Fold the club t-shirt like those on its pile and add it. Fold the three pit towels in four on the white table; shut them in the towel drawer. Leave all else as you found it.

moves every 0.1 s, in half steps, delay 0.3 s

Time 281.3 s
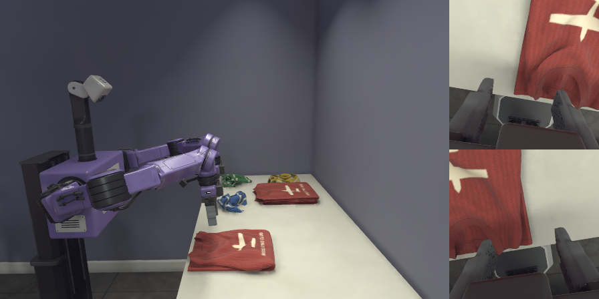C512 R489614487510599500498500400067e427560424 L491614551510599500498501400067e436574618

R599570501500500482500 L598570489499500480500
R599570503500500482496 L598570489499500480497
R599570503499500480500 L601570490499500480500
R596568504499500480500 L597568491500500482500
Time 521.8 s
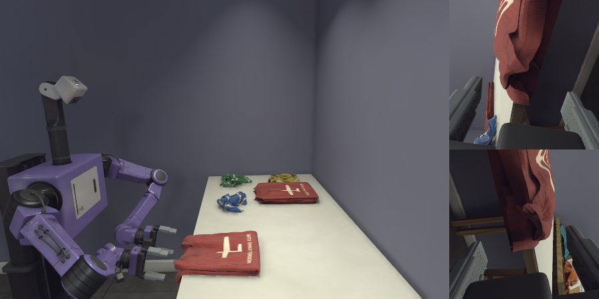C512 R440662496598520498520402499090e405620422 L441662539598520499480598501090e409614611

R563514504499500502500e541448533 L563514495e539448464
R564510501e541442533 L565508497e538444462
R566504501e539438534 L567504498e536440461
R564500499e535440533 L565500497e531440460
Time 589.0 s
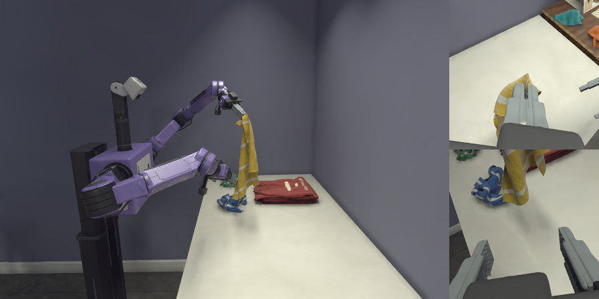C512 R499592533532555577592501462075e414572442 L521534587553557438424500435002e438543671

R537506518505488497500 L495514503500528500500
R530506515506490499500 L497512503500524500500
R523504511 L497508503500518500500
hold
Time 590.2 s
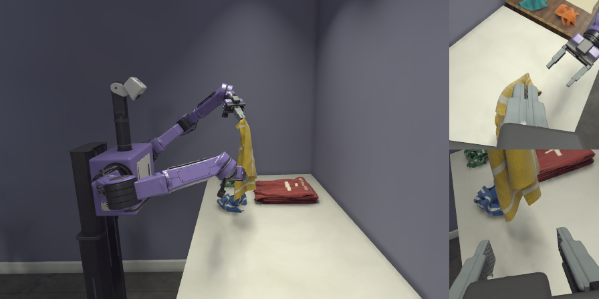C512 R510593538524550583596500472071e426571447 L520538588533557425409500459002e443549672

hold
hold
hold
hold
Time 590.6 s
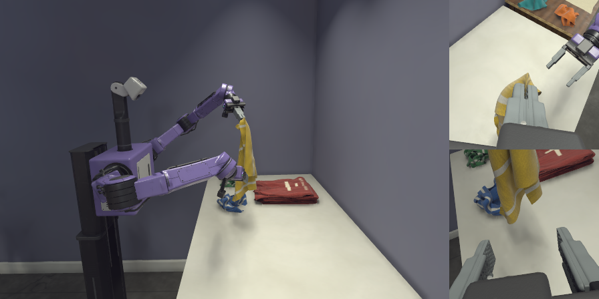C512 R510593538524550583596500472071e426571447 L520538588533557425409500459002e443549672

hold
hold
hold
hold
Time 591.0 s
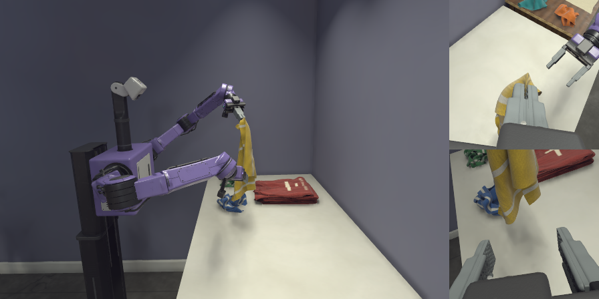C512 R510593538524550583596500472071e426571447 L520538588533557425409500459002e443549672

hold
hold
hold
hold
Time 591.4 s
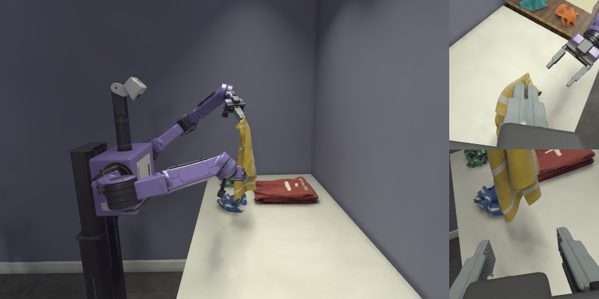C512 R510593538524550583596500472071e426571447 L520538588533557425409500459002e443549672

hold
hold
hold
hold
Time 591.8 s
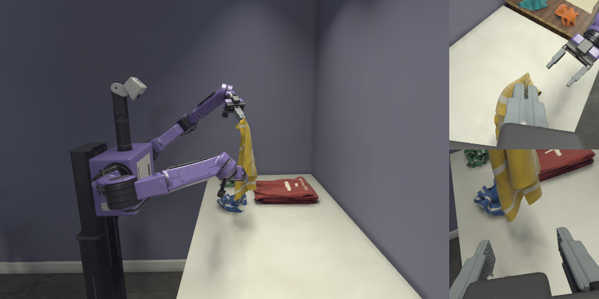C512 R510593538524550583596500472071e426571447 L520538588533557425409500459002e443549672

hold
hold
hold
hold
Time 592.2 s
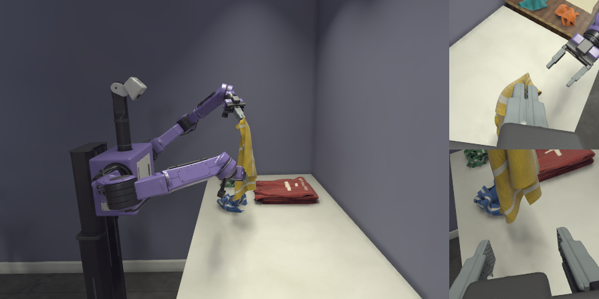C512 R510593538524550583596500472071e426571447 L520538588533557425409500459002e443549672

hold
R499500504502494500497 L496500501500504500500
R500500508504490499493 L494500499500508500500
R499502515506484499500 L490500500500512500500
R500500518508480500496 L487500499500516500500
R501502520510476500500 L486500501500518500500
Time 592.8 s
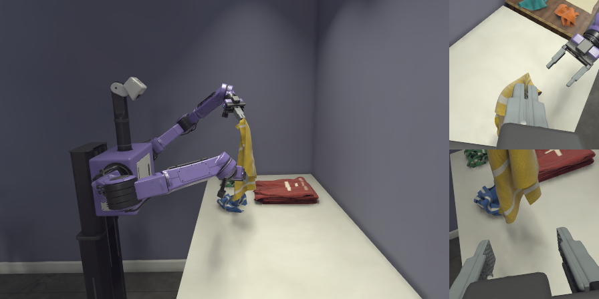C512 R510593538524550583596500472068e426571447 L520538588533557425408500460002e443549672

R501500522510474500496 L485500499500520500500
R499502523510474500500 L485500499500520500500
R499500523508474500497 L485498499500520500500
R499500521508476500500 L485500499500518500500
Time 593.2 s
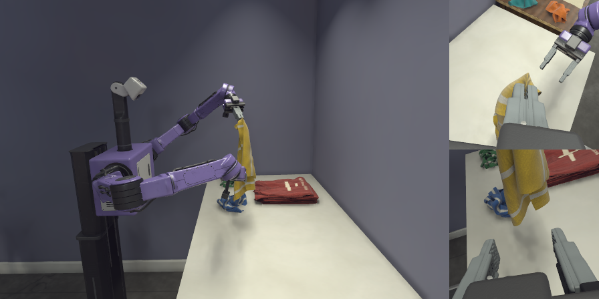C512 R510593541515547587599501483060e430572449 L518538588527557423406500467002e444550671

R501500520510476500496 L484500500500518500500
R499500521510476500500 L484500500500520502500
R501502520510476500496 L484500502500520500500
R501502520510474500500 L486500501500520500500
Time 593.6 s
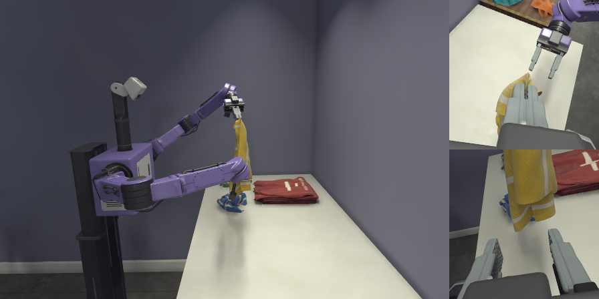C512 R510594545501542591600501498053e436574454 L515538588518557420402500478002e445551670

R501500520510474500496 L486500501500520500500
R499500521508474500500 L486500501500520500500
R498500519508476500500 L484500500500518500500
R499500515508480500500 L488500501498514500500
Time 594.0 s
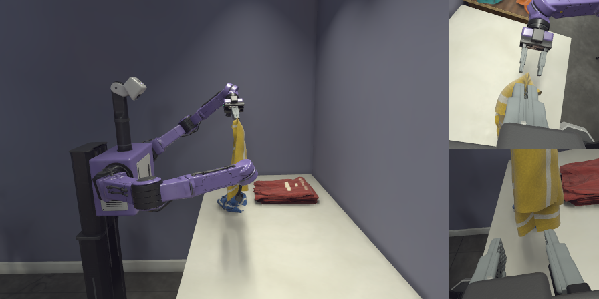C512 R510594548488537592599501512045e442576459 L513538588509558419401500489002e446552669

R498500511506486499500 L490498500500512502500
R499500506
L496498499500504500500
hold
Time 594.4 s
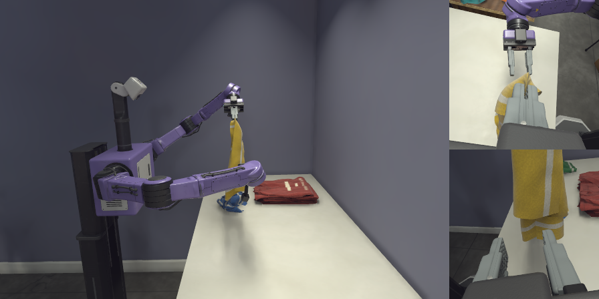C512 R510594551475532591596500526041e448578465 L511538588501557418400500499002e448552667

hold
hold
hold
hold
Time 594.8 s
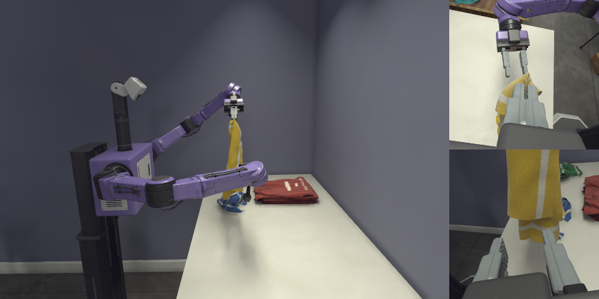C512 R510594552472531591596499529041e449578466 L510538588498558418400500502002e448552666

hold
hold
hold
hold
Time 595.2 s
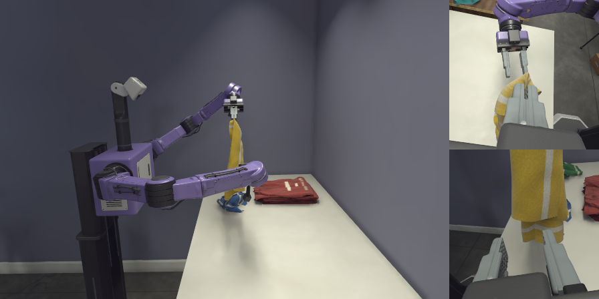C512 R510594552472531591596499529041e449578466 L510538588498557418400500502002e448552666

hold
hold
hold
hold
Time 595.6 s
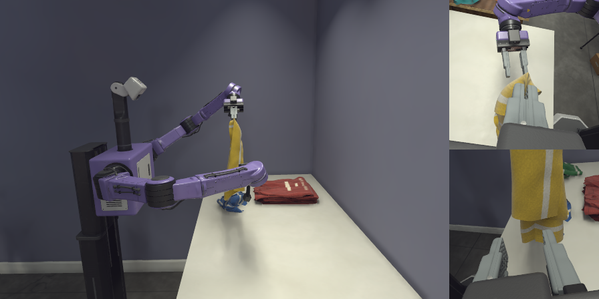C512 R510594552472531591596499529041e449578466 L510538588498557418400500502002e448552666

hold
hold
hold
hold
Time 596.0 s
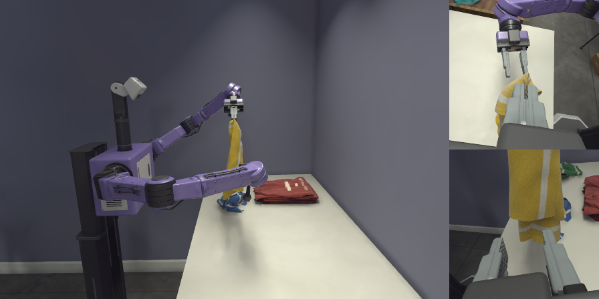C512 R510594552472531591596499529041e449578466 L510538588498557418400500502002e448552666

hold
hold
hold
R501500485498502500500 L501500496
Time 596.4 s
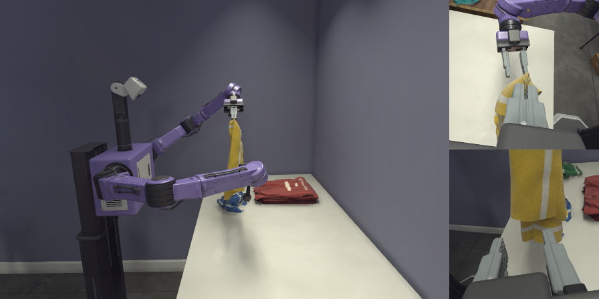C512 R510594552472531591596499529041e449578466 L510538588498557418400500502002e448552666

R501500469494504499500 L502500489
R502500446489506498500 L503502477
R502500430487508497500 L504502466
R501500419485510497500e469494466 L504504458e513502478
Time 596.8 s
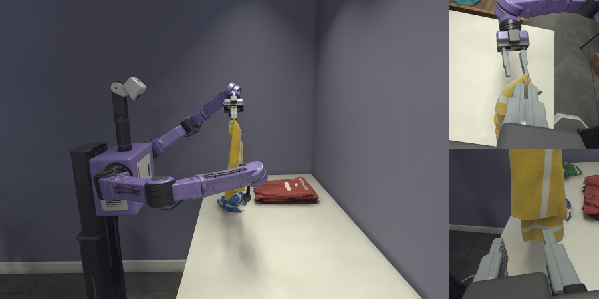C512 R510594551473531591596499529041e449578466 L510538588498557418400500502002e448552666

R502498415485510497503 L505504452e515502476
R502500415485510497500 L504506448
R503498417485510497500 L505508445
R501498418485510497500 L505508443
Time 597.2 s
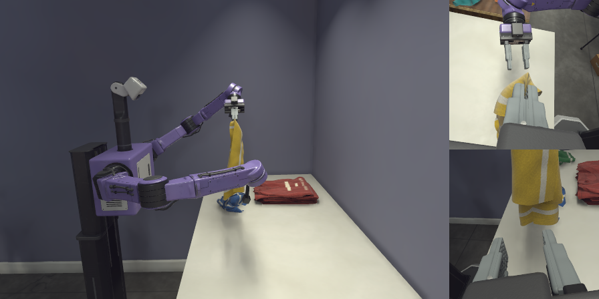C512 R511594540478539590597500524041e445576461 L511539583498557418400500502002e450552663

R499496416485508497500 L505508441
R500496416485508497500 L504510439
R500496416483508498503 L503510436
R500496416481508498500 L504512431
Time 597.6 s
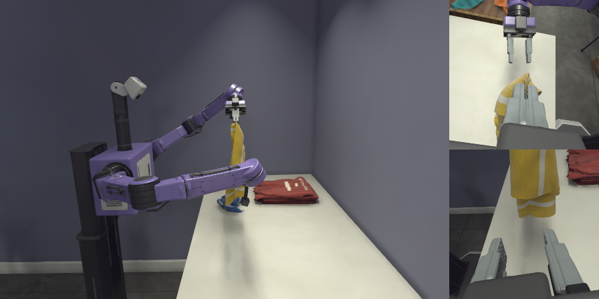C512 R511594526484546587598500518044e440575456 L512540573498557418400500502002e452551659

R499496416481508498500 L503512427
R497496417481506498500 L502514423e515502449
R497496417483506498500 L504516421e514504447
R497494418484506500500 L503516419e513504443
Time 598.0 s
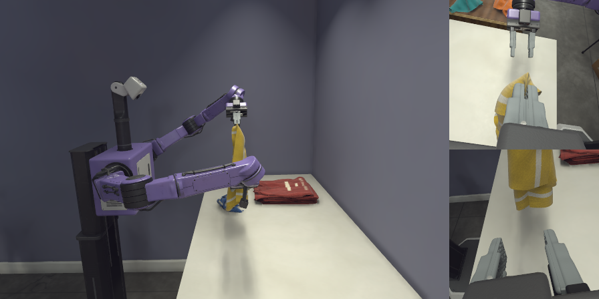C512 R511593513488554584599501514044e435573453 L512542564498558418400500502002e454550652

R498494422484506500500 L503516419e510502440
R498494424484506500500 L503518419
R498494424483506498500 L503518419
R498494424483506498500 L501520419
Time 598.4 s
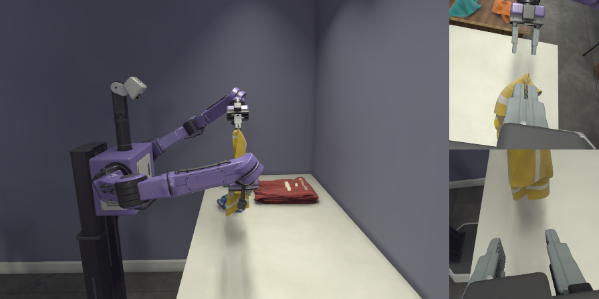C512 R511592498492563578600501509047e432571451 L513545549498558418400500502002e456551643

R497494427481508498503 L501522419
R497496429479508499500 L500524422
R498496433477508499500e494494499 L500526424
R499498434479506499500 L498528424
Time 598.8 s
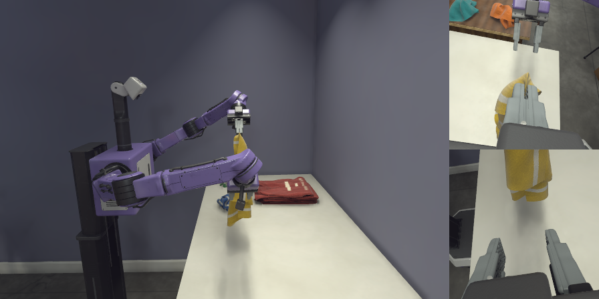C512 R510591485495570571600501506048e431569450 L514548536498558418400500502002e457551632

R499498436479504499500 L499534426
R498500441479504499500 L499538428
R499500445477504499500 L498542433
R499500459480504501500 L498538449
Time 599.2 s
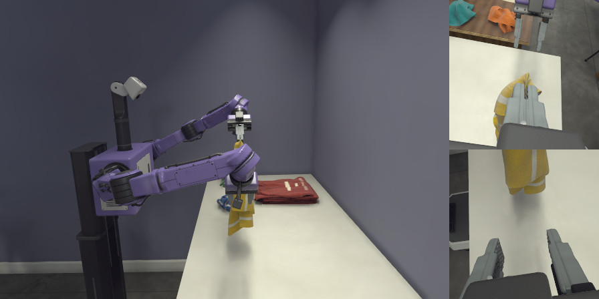C512 R510591473499578563600501501050e430568450 L514552523498558418400500502002e457552621

R500500473484504500500 L498534467
R499500488486502501500 L500534490
R499500496490500500500 L499542506
R500500502490500500500 L501556520502500500500e523520554
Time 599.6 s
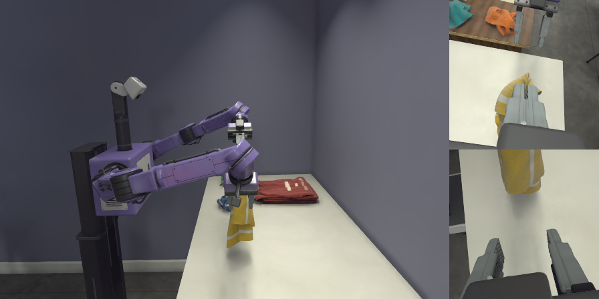C512 R510591464500585553600500499050e430566451 L513559512498558418400500502002e456555611

R501502504488500501500 L499570531506500501500e525522560
R500504508485500499500 L500578543510500500500e523520562
R498508511485500499503 L498578554515500501500e515514564
R499512515487500499500 L498576560515500501500e513512565
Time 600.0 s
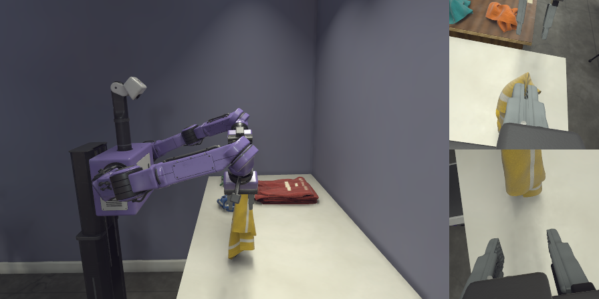C512 R510591463500588548600500498050e430565451 L513567513499558419400500502002e458558615

R500514516490500500500 L497572564515500501500e509512566
R500514518490500500500 L497570566512502499500
R501516520490500500500 L497570566512502499500
R499516521492500500500 L499570566510502500500
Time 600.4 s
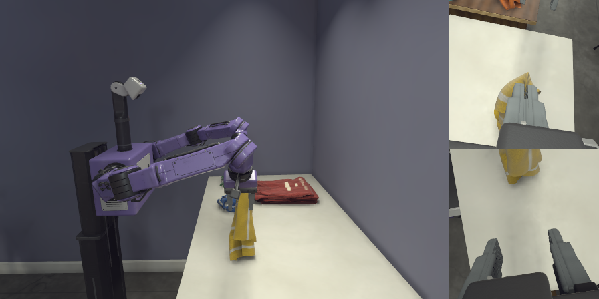C512 R510592465501591540600500498053e429565451 L513580521499564423400500501002e461561626

R499516523492500500500 L497570566511500502500
R499516521492500500500 L498568568511500502500
R499516523492500500500 L498568568510500500500
R500516525492500500500 L498568568510500500500
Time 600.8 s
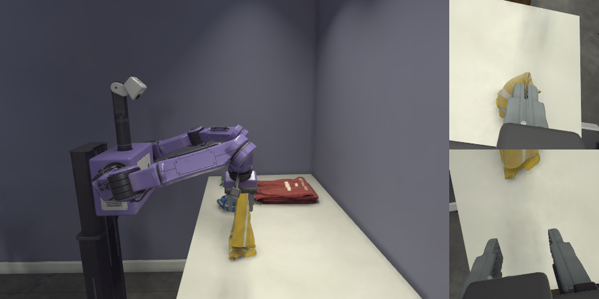C512 R510595468500593536600500498053e429565450 L513590531499568427400500502002e462563636

R500516525492500500500 L498568568510500500500e497520548
R500518525490500500500 L499568566513500501500e494522545
R500520527490500500503 L499568566513502501500
R501522529490500500500 L499568566513502501500
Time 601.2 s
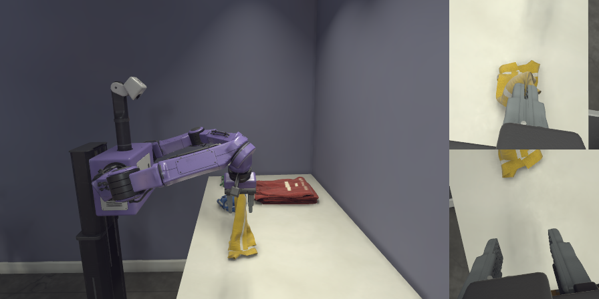C512 R510598472500595531600500498053e428565450 L513603543499572431400500501002e461565646

R501522531492500500500 L497570566512500499500
R502524533492500500500 L497572566512500499500
R503526536492500500500 L497570566512500499500
R505530538492500500500e512508505 L499570566510500500500
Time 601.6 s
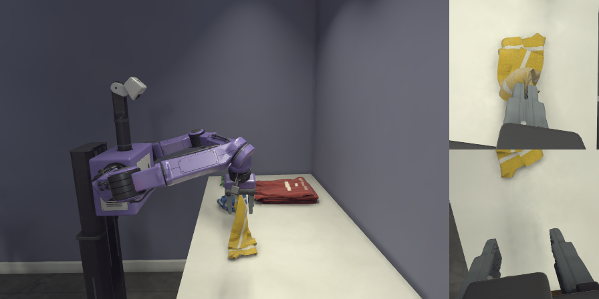C512 R510601477500597525600500498056e429565450 L513615555499577436400500502002e460569653

R505532540492500500500 L499570566510502500500
R506532542492500500500 L499570566511500502500e489526533
R504532544492500500500 L497570566513500501500
R505534546492500500500 L497570566512500499500
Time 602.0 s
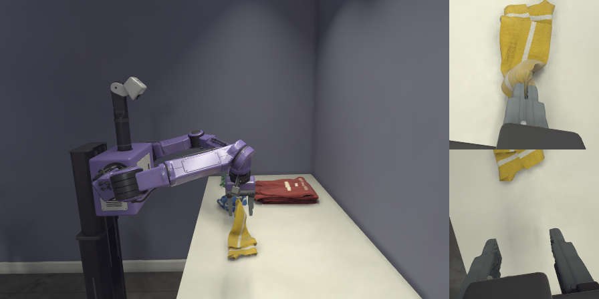C512 R511606483500598520600500498056e430566451 L513626566499581441400500501002e459571660

R505534546492500500503 L497570566512500499500
R507536546490500500500 L497568566512500499500
R505538546490500500500 L500566568513500501500
R505540546488500501500 L501564572516500500500
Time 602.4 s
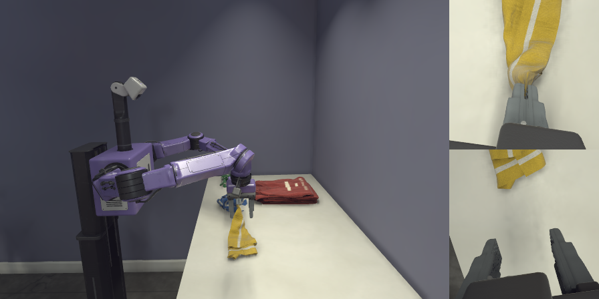C512 R512612490500599515600500498056e433566453 L512638577499584446400500502002e457575665

R505540548485500499500 L500560576516502500500e487516524
R503542549485500499500e528506524 L499548582514500499500e483516531
R502542545487500499500 L500536584508500500500
R501534537490500500500 L500522570
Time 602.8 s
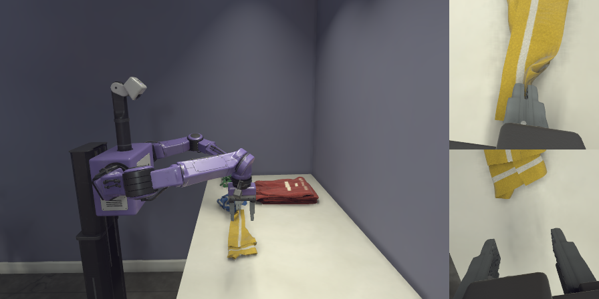C512 R513618498500600509600501498059e437566456 L512649588499588453400500501002e455577669

R500524527492498500500 L500514551
hold
hold
L499500504
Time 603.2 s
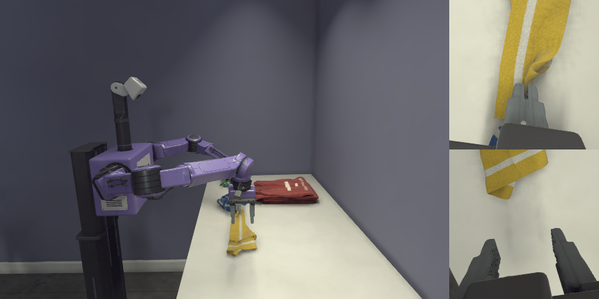C512 R513625505500600502600500498059e441567460 L512655601499590457400500501002e452580675

hold
R500500500
L500500500
hold
